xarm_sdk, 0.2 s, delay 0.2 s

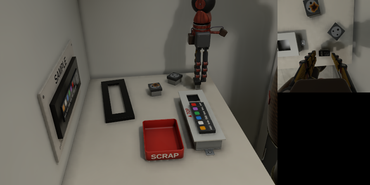R 468 -34 64, 0 0 -100, 37 -93 0, 60. Camera 301 942 544, 35 -79 -50, -92 -38 -5
arm.set_servo_cartesian([467.6, -33.7, 64.3, -180.0, -0.2, 21.8])
arm.set_gripper_position(385)

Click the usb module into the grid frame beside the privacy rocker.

arm.set_servo_cartesian([471.0, -35.4, 49.5, -180.0, -0.2, 21.8])
